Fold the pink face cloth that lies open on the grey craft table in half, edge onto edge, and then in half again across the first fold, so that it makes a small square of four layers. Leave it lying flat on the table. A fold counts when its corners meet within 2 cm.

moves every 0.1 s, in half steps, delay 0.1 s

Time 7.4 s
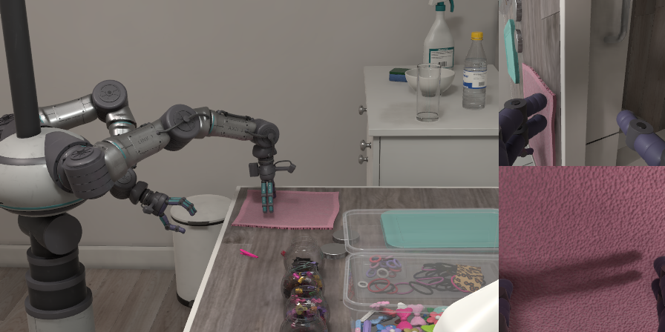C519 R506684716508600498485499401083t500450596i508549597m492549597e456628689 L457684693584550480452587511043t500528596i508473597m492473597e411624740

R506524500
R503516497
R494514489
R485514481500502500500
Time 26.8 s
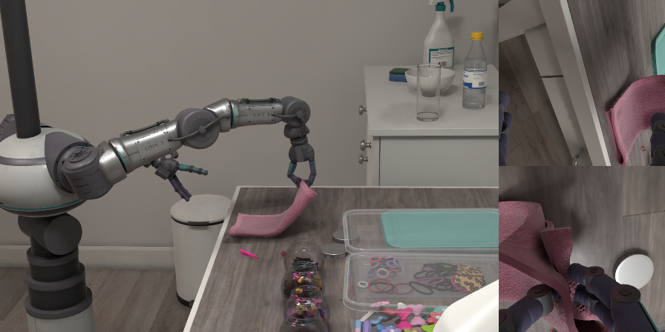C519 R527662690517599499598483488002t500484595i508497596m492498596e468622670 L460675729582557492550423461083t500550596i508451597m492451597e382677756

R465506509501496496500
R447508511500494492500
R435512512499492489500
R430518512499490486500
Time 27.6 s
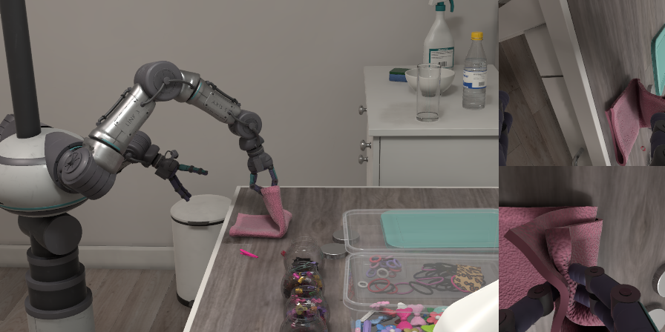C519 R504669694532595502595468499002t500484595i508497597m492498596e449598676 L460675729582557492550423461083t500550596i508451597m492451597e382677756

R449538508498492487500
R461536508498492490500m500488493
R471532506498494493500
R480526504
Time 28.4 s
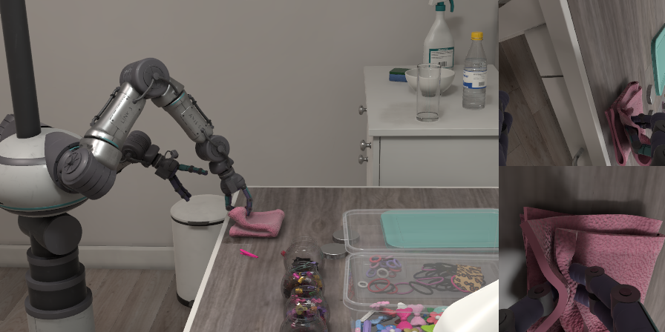C519 R492680697542591503590458507002t500484595i508497597m492498596e441598684 L460675729582557492550423461083t500550596i508451597m492451597e382677756

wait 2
Rm500489493
Rt500509497i500497497m500498497
Rt500495501i500518502m500517502
Rt500484501i500533500m500532501
Rt500481501i500531500m500531500
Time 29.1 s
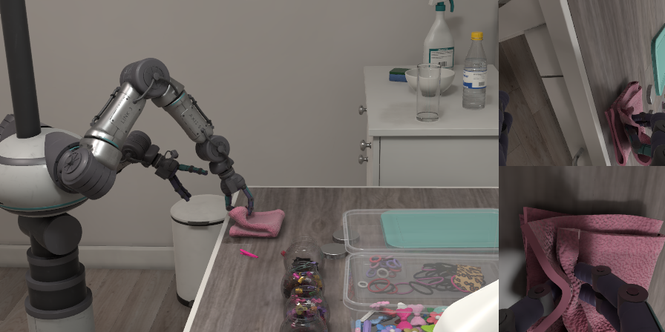C519 R492680697542591503590458507019t500480596i508510598m492511598e441598684 L460675729582557492550423461083t500550596i508451597m492451597e382677756

Rt500486500i500523498m500523498
Rm500511499
Rt500498500i500505499
hold
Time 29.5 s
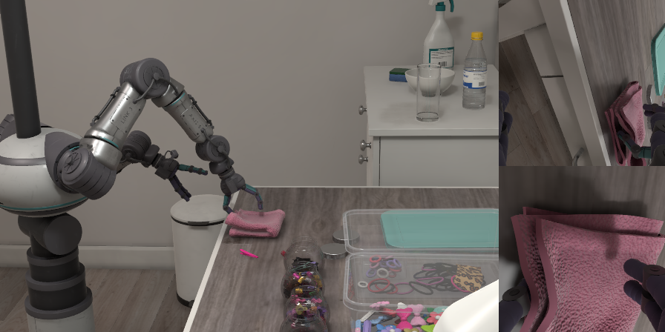C519 R492680697542591503590458507054t500467596i508532597m492532597e441598684 L460675729582557492550423461083t500550596i508451597m492451597e382677756

R494496500
R487494502
R483494501
R483494501
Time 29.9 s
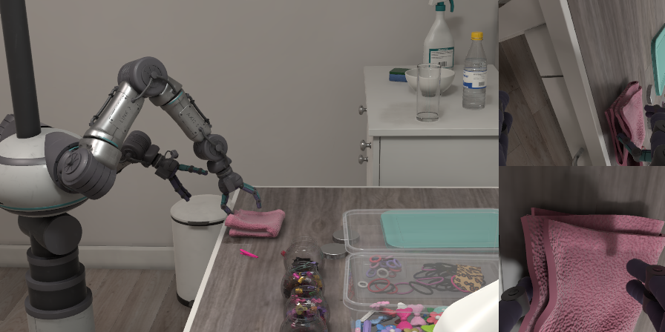C519 R490679697542591503590458507055t500466596i508533597m492533597e440597684 L460675729582557492550423461083t500550596i508451597m492451597e382677756

R482494502
R482492502
R479482502
R475470501500502503500
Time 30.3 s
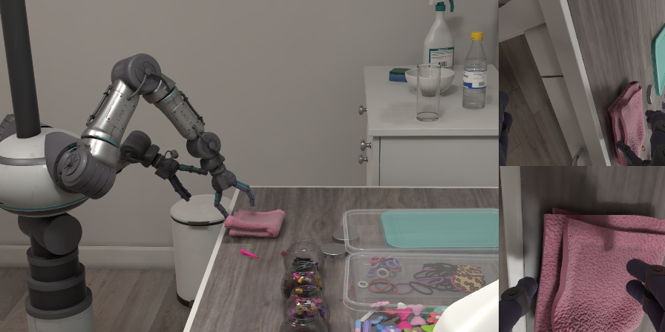C519 R486677697542591503590458507055t500466596i508533597m492533597e435595684 L460675729582557492550423461083t500550596i508451597m492451597e382677756

R492462485502508515500
R519462464502514534500
R538478443502520548500
R544498434501524555500
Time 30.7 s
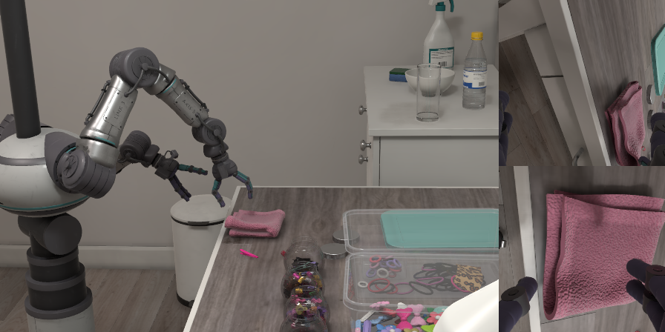C519 R488670691521598501598479497055t500466596i508533597m492533597e441591674 L460675729582557492550423461083t500550596i508451597m492451597e382677756

R534524445499520543500
R521546465500510524500
R506552484499504510500
R501548496
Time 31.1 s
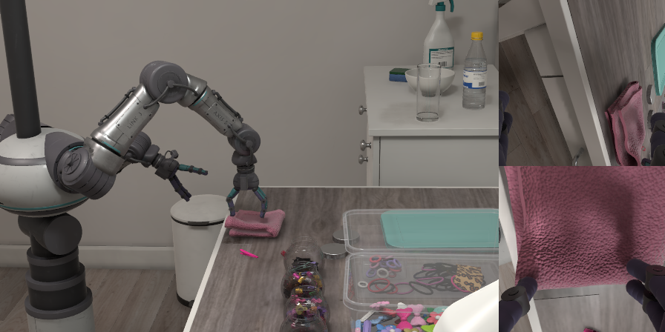C519 R493678682500600500599500488055t500466596i508533597m492533597e454598669 L460675729582557492550423461083t500550596i508451597m492451597e382677756

R500536500
R500526500
R500514500
hold
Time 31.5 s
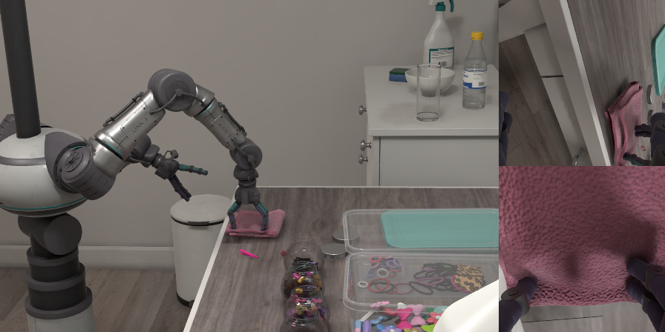C519 R493684682500600500599500488055t500466596i508533596m492533597e457601670 L460675729582557492550423461083t500550596i508451597m492451597e382677756

Rt500501500
hold
R499502501t500500499i500502501m500501500
R499488501t500496500i500506501m500506500
R499472499t500491500i500510500m500510499
R497452497t500488500i500513499m500513499
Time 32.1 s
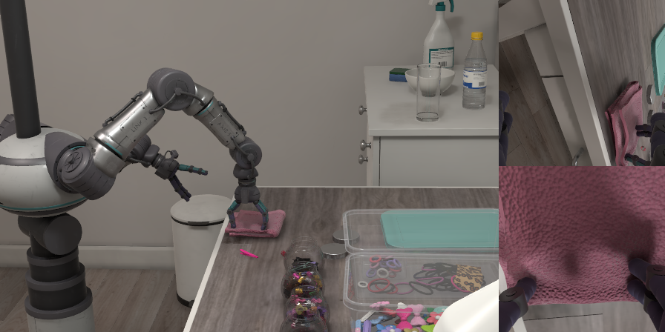C519 R493681682500600500599500488063t500463596i508537597m492537597e455599669 L460675729582557492550423461083t500550596i508451597m492451597e382677756

R494436492t500492500i500507499m500508499
R489428485t500498500i500502500m500502500
R485430481i500499500
R482438478
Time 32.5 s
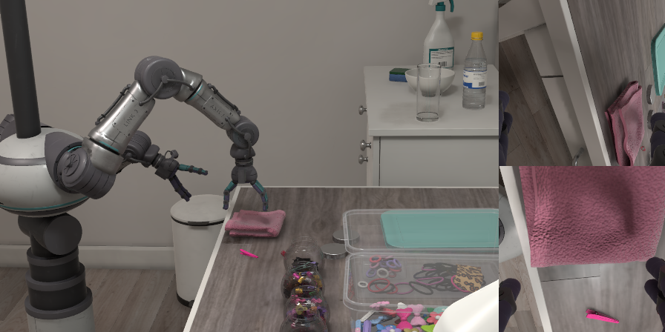C519 R491667680500600500599500488076t500456596i508544597m492544596e448591665 L460675729582557492550423461083t500550596i508451597m492451597e382677756

R480448477i500499500
R483460477
R486468479
R489480488
